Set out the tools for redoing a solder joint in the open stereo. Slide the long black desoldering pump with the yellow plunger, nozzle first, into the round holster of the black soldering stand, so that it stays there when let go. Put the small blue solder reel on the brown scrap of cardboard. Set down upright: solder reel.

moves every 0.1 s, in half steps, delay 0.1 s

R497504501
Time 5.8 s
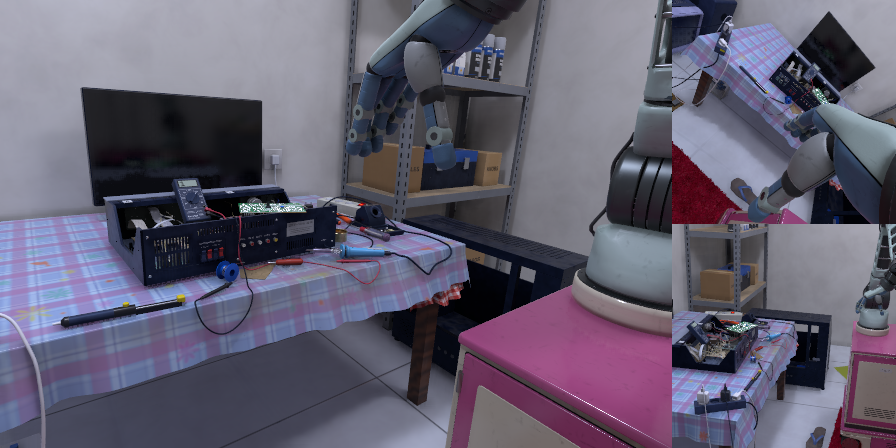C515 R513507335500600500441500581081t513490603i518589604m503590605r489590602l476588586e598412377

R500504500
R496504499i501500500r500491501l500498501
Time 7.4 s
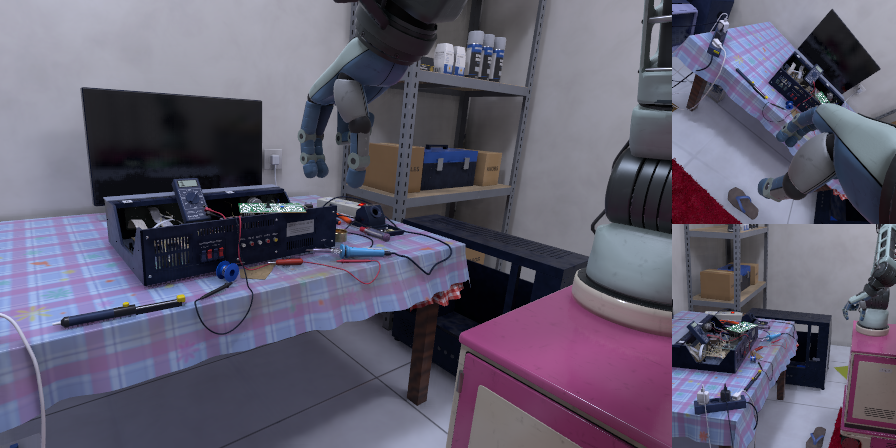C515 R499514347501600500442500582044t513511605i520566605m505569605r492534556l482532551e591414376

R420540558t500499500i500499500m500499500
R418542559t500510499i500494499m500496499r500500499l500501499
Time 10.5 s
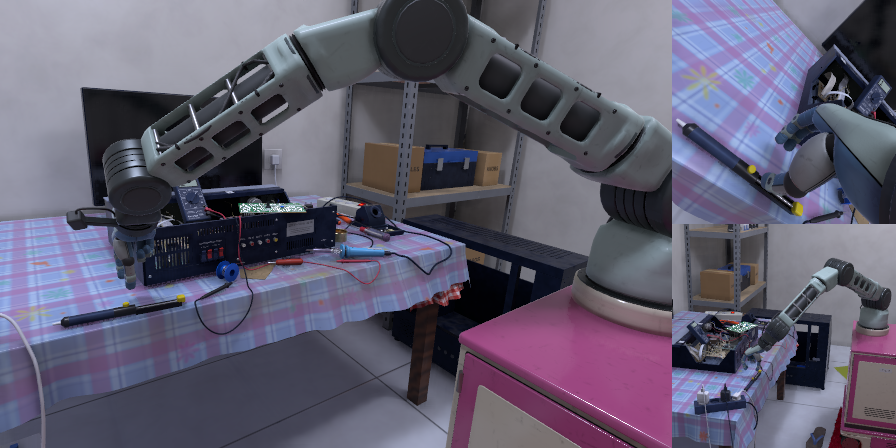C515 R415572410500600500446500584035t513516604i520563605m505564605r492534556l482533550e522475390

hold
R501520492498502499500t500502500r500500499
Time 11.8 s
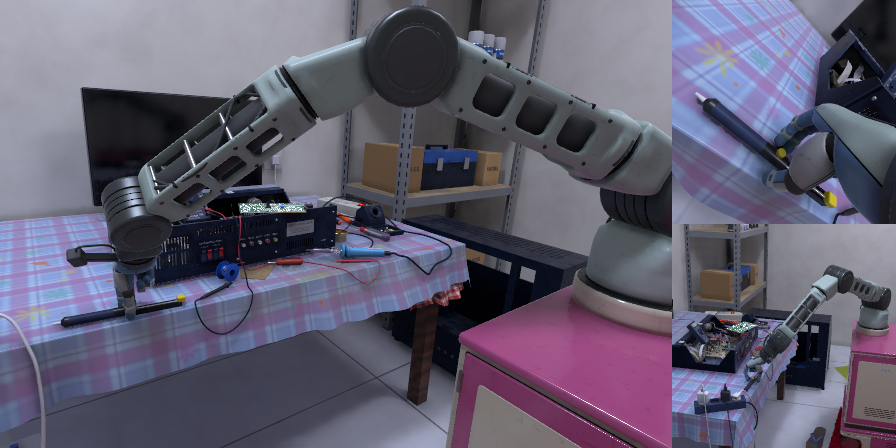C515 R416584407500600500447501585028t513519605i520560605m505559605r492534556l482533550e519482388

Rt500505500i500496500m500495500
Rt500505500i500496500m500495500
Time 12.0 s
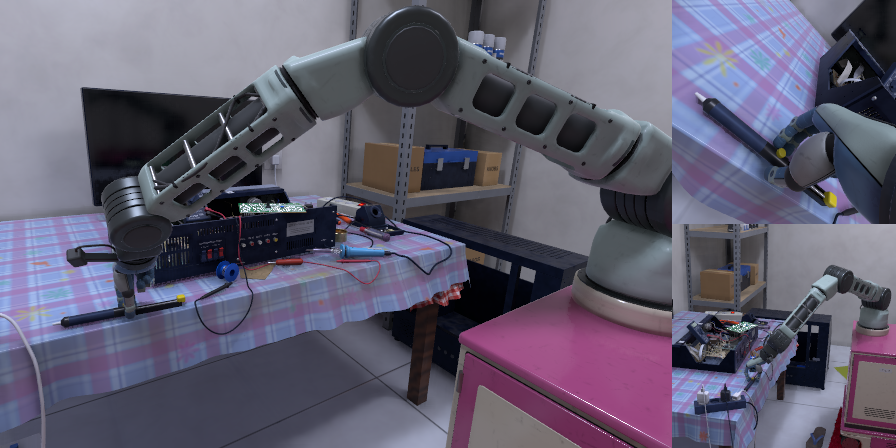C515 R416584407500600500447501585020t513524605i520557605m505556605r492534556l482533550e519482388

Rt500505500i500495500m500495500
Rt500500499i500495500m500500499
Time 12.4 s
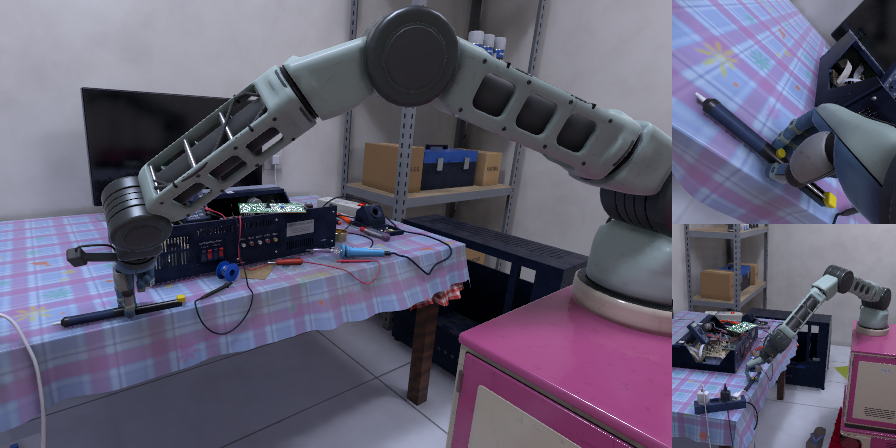C515 R416584407500600500447501585014t513525605i520552606m505552606r492534556l482533550e519482388

Rt501516495i499496498m500494498r500500497l500500498
Rt502518494i499494497m500492497
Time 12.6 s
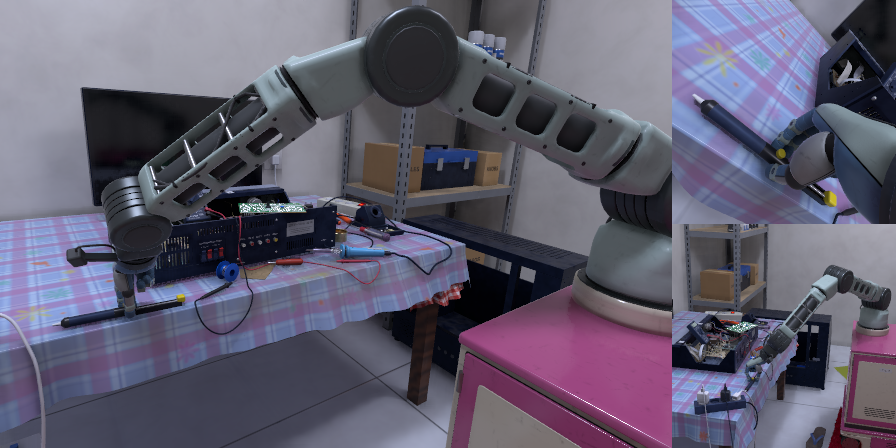C515 R416584407500600500447501585014t513526605i520552606m505552605r492534556l482533550e519482388

Rt502516495i499493498r500500497
Rr500500498l501500498
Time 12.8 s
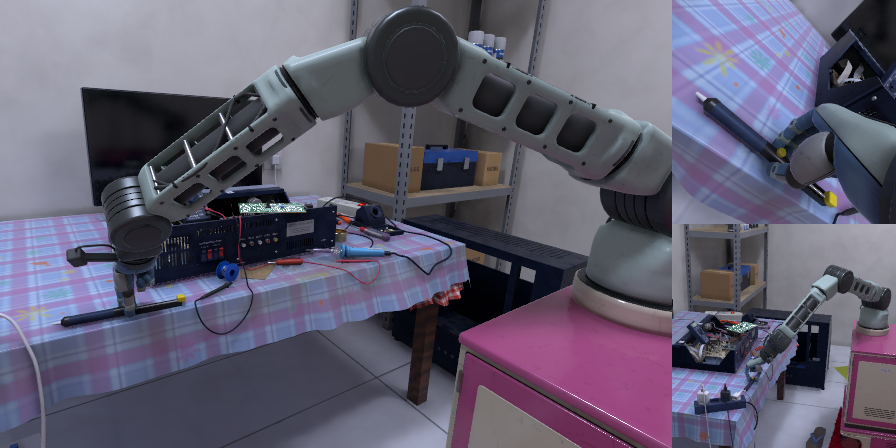C515 R416584407501600500447501585012t513528604i520553605m506552605r492534554l482533548e519482388

Rr500500498
Rt501515495r500500498l500500498
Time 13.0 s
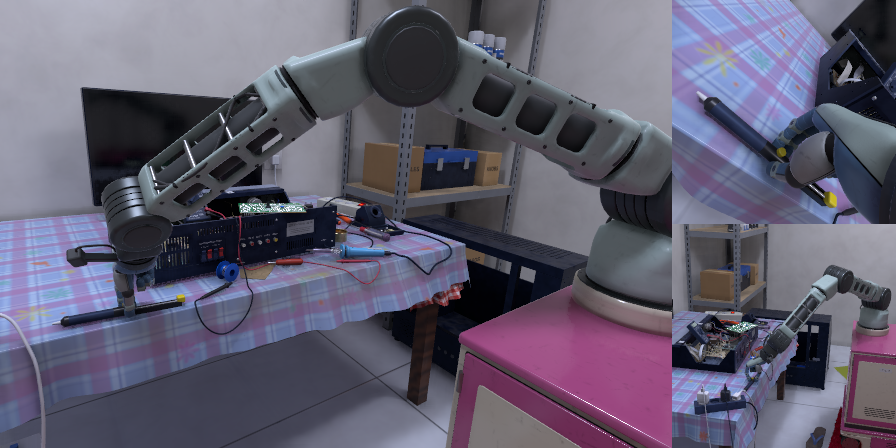C515 R416584407501600500447501585012t513528604i520553605m506552605r492533552l482533547e519482388

hold
Rr500500498l500500498
R498492499
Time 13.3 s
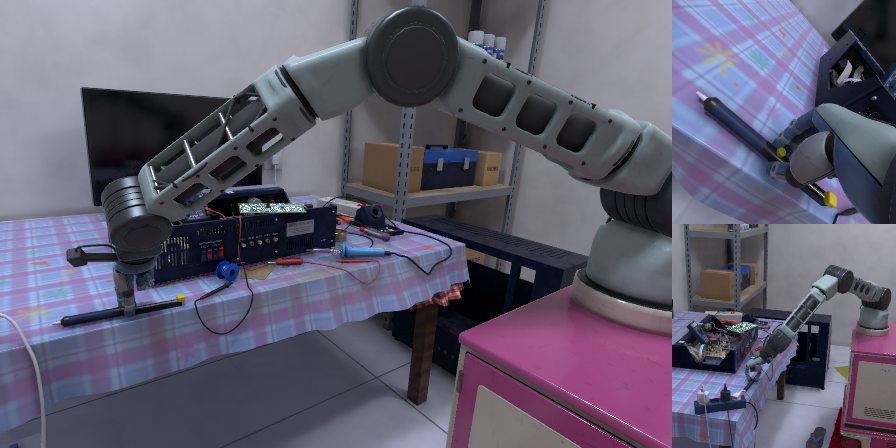C515 R416584407500600500447501585012t513528604i520553605m506552605r492533550l482533545e519482388

R498470499
R502444505500502500500r500501498l500501499
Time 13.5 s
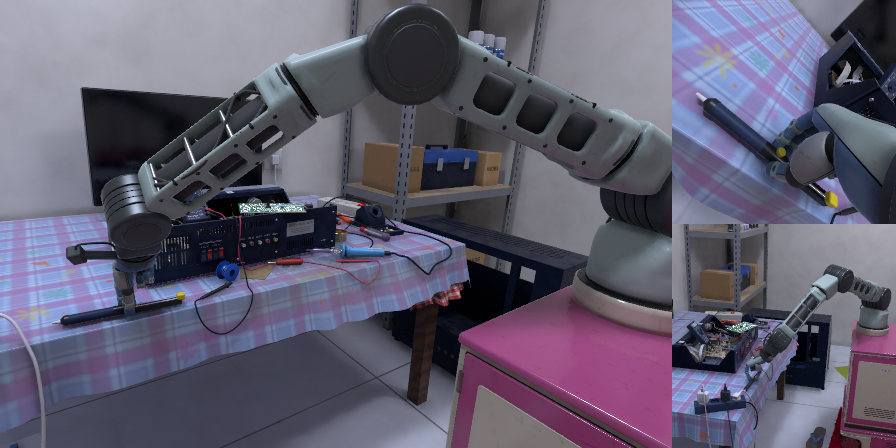C515 R416582407501600500447501585012t513528604i520553605m506552605r492533549l482533544e520481388

R510422513500504500500
R521410523501506498500
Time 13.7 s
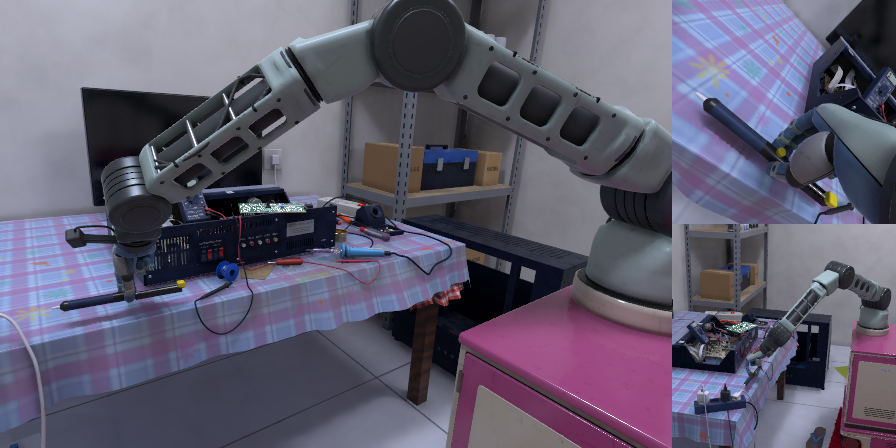C515 R417575408500600500448500585012t513528604i520553605m506552605r492534548l482534544e521478388

R533412535502510494500
R542416545502512494500r499501499l500501499
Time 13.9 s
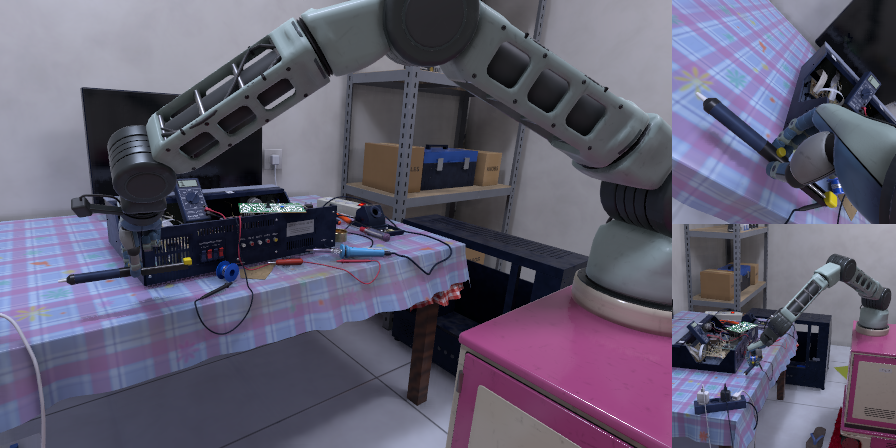C515 R420565410501600500450501587012t513528604i520553605m506552605r492534548l482534543e524470389

R546416551502512494500e543424528
R549422554503514493500e542432530
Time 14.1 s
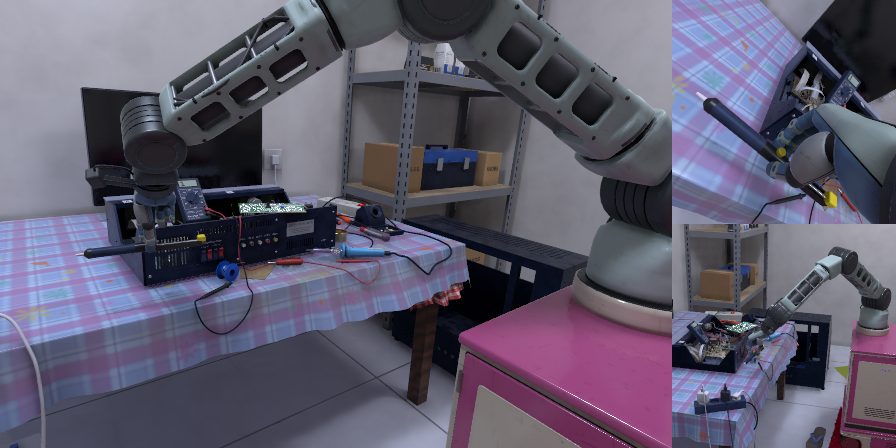C515 R426553417503600501455501589012t513528604i520553605m506552605r491535547l482535543e531458393

R555428557503516493500
R560440559503518493500
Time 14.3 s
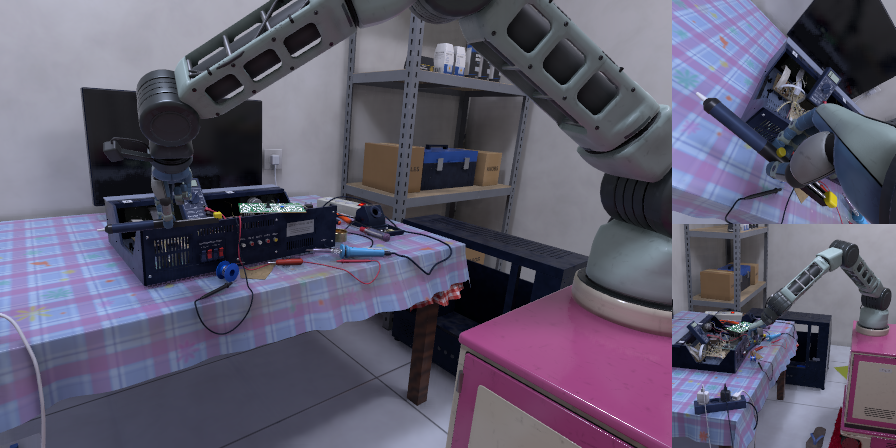C515 R431546421506600502459501591012t513528604i520553605m506552605r491535547l482535543e533455394

R566452566502520490500
R570464572503522488500
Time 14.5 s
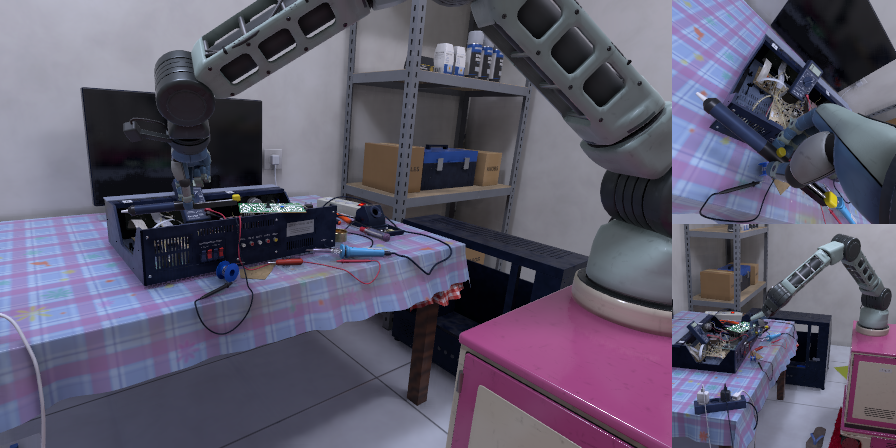C515 R438540428508600502465501594012t513528604i520553605m506552605r491535547l482535543e537449396

R574476573503524488500
R575488571503524488500
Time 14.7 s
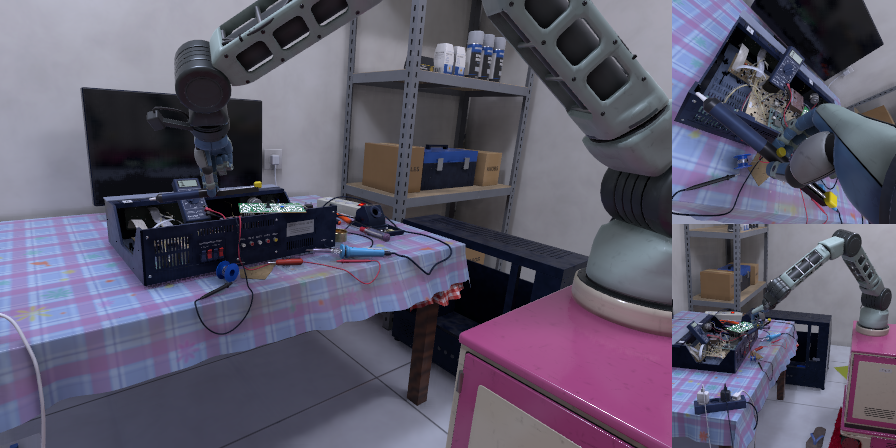C515 R446536436512599502473501596012t513528604i520553605m506552605r491535547l482535543e541444398

R579494577503526488500
R578496575501526487500
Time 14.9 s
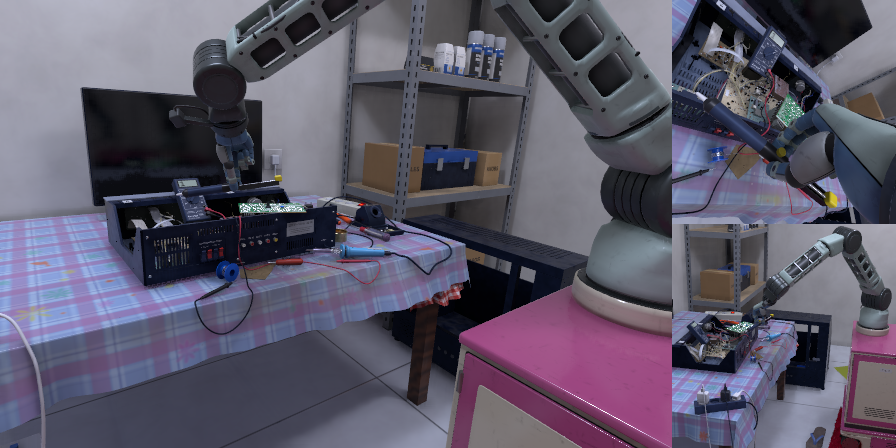C515 R455534444517599501483502598012t513528604i520553605m506552605r491535547l482535543e544441401

R577498572501526487500
R577498572501526487500
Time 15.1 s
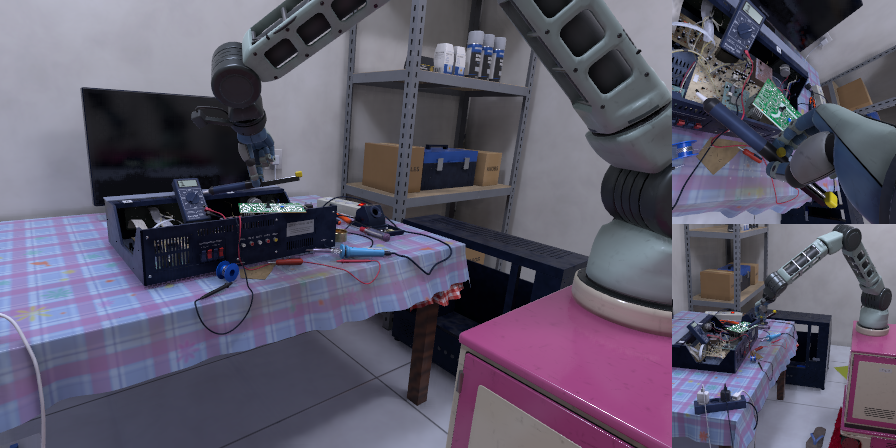C515 R464533452521598500493502600012t513528604i520553605m506552605r491535547l482535543e547438403

R578498575501524487500
R580496580501526487500
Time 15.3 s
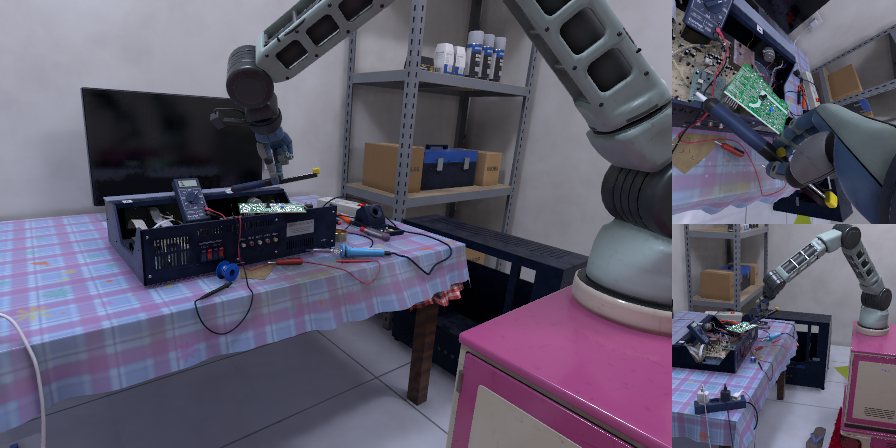C515 R473533459525597498503502600012t513528604i520553605m506552605r491535547l482535543e549436406

R578498575500524489500
R578498575498524488500
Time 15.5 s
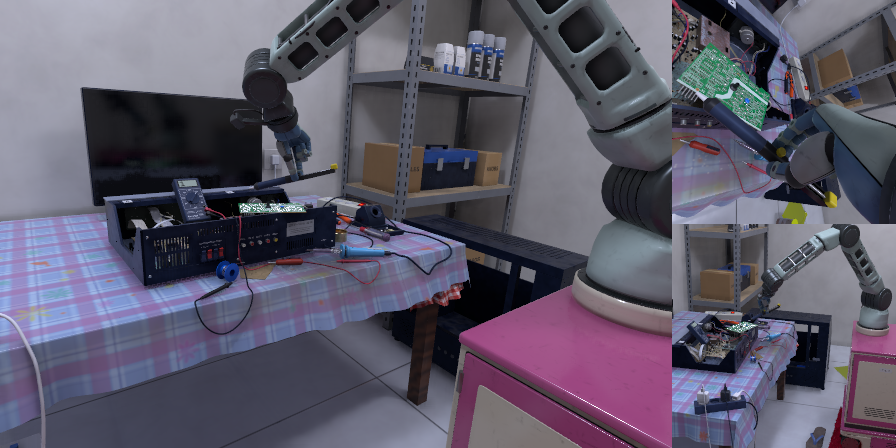C515 R482532467529596495512501599012t513528604i520553605m506552605r491535547l482535543e551434409

R578496575496526488500
R578498575496526488500
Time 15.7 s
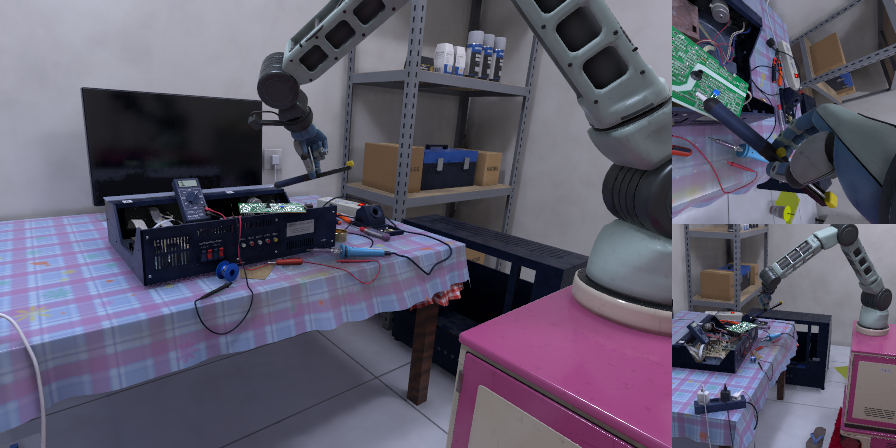C515 R491531475532594491521502598012t513528604i520553605m506552605r491535547l482535543e552433412

R580498575496526488500
R578498575496524488500
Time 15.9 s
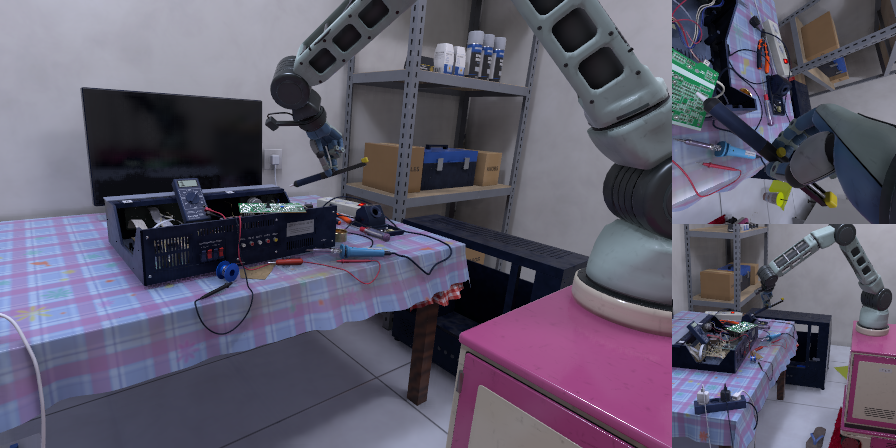C515 R500531483535593486531502595012t513528604i520553605m506552605r491535547l482535543e554433417

R579498577496524488500
R579502577496526488500
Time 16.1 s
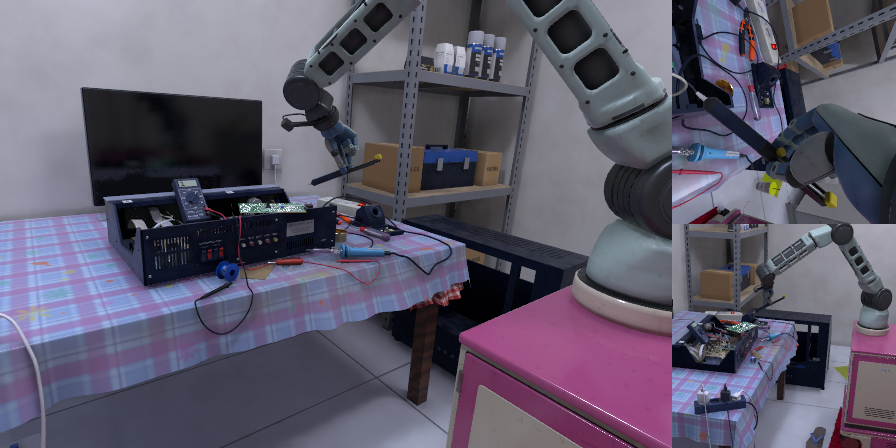C515 R512530493538590480542502591012t513528604i520553605m506552605r491535547l482535543e555433423

R576506578496526488500e506508554
R574512579496524490500
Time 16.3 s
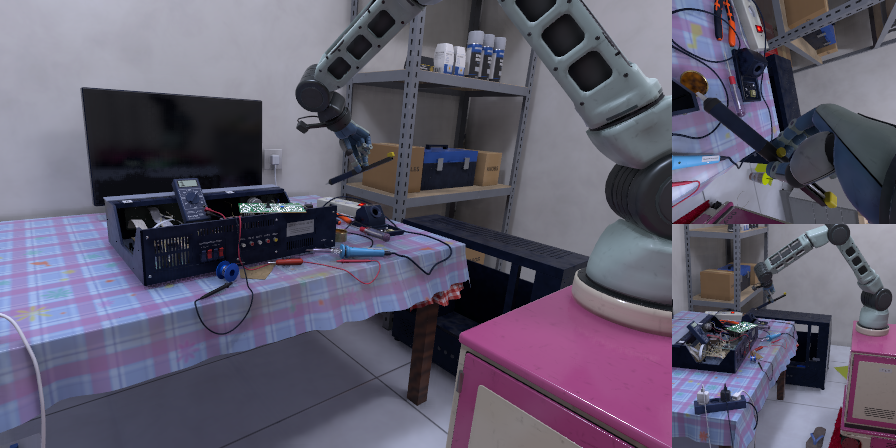C515 R518530499540589476549502587012t513528604i520553605m506552605r491535547l482535543e555433425

R570518582496524490500
R566526583494526489500
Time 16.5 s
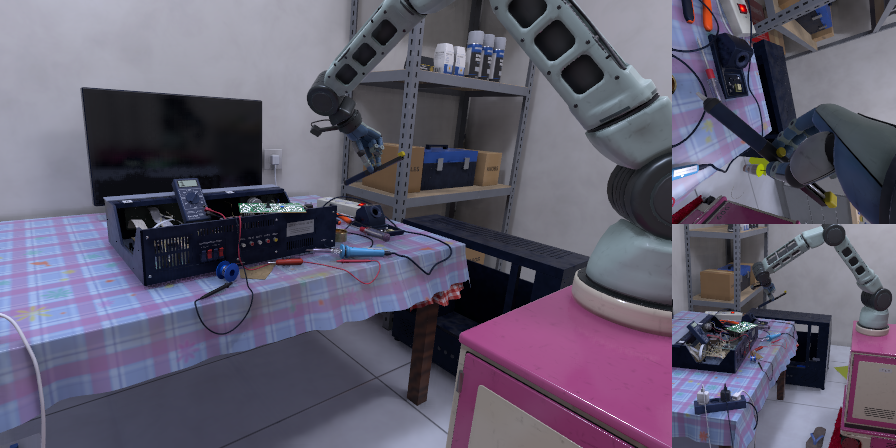C515 R527531508540587471557501582012t513528604i520553605m506552605r491535547l482535543e556435432

R564532586493526491500
R562538588493524491500
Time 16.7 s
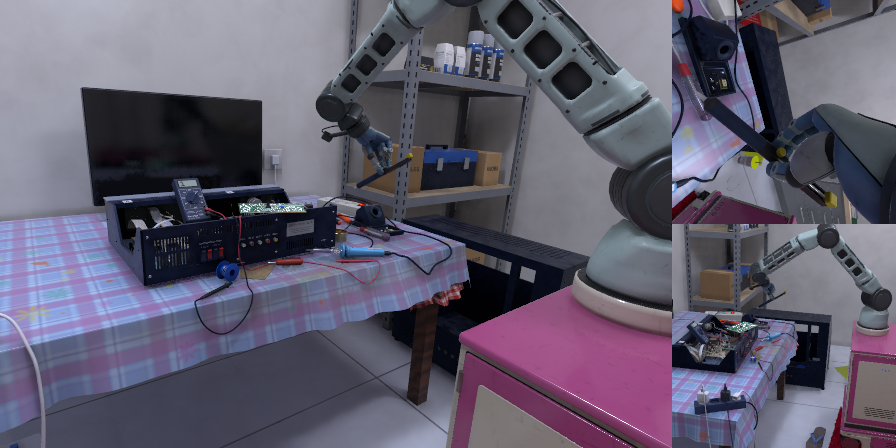C515 R534534517540584465565501576012t513528604i520553605m506552605r491535547l482535543e554438439

R560542587493524491500
R554544586493524491500
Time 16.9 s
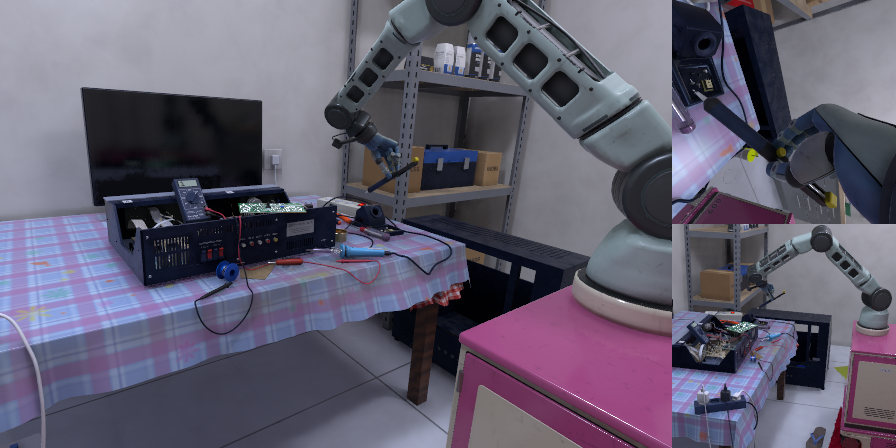C515 R541538526540582459571501570012t513528604i520553605m506552605r491535547l482535543e553444447

R550548589493524491500
R534550581494520493500
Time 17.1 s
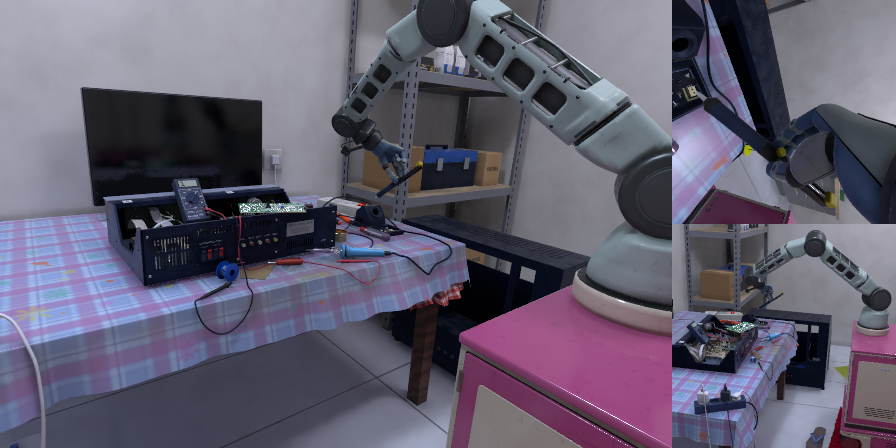C515 R547542536538579452578500563012t513528604i520553605m506552605r491535547l482535543e552450456

R512550572497514497500
R495546556
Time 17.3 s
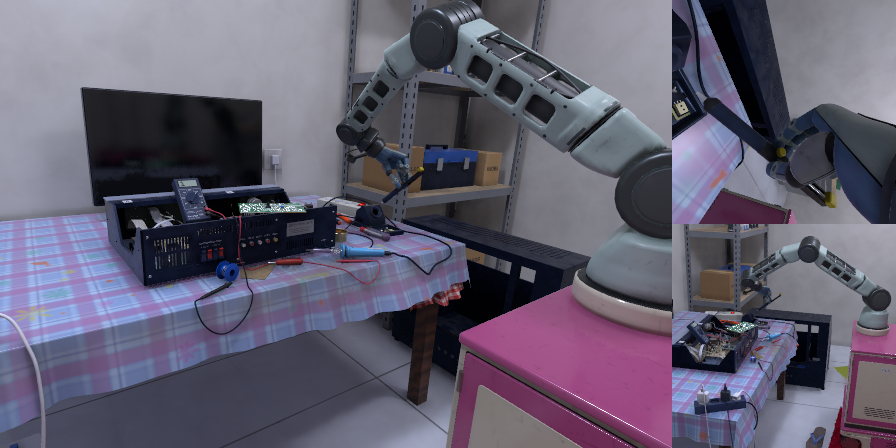C515 R550547544536577448582500557012t513528604i520553605m506552605r491535547l482535543e551459466

R487536538499502497500
R486520518
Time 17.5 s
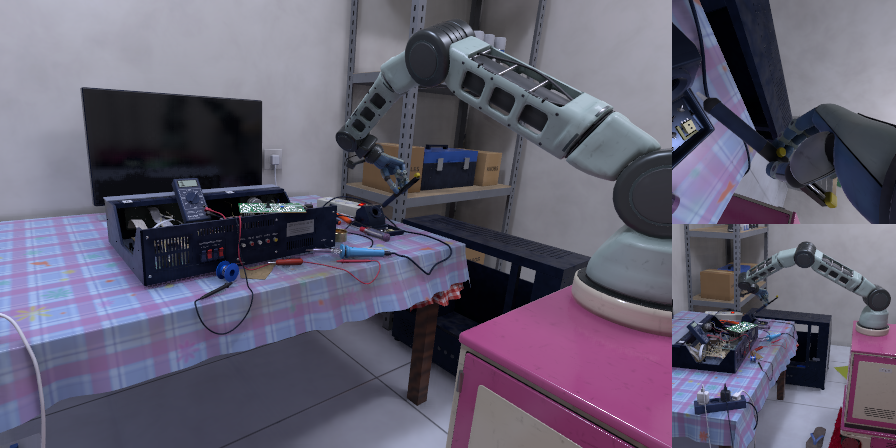C515 R549552549536577447583500556012t513528604i520553605m506552605r491535547l482535543e551467472

hold
R497504501
